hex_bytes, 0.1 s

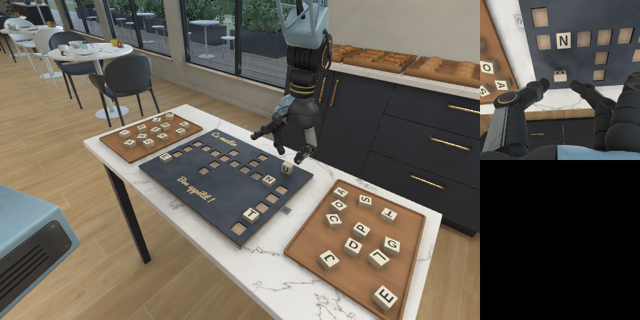R 153 392 587, -3 100 -2, -66 0 75, 38, tips 0 -32 176, 30 123 159, 0 30 178, -30 123 158. Camera 485, 1 58 81, 100 -1 0

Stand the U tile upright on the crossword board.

8127F98027BB8869D3BF0800800800800800800800800800800800800
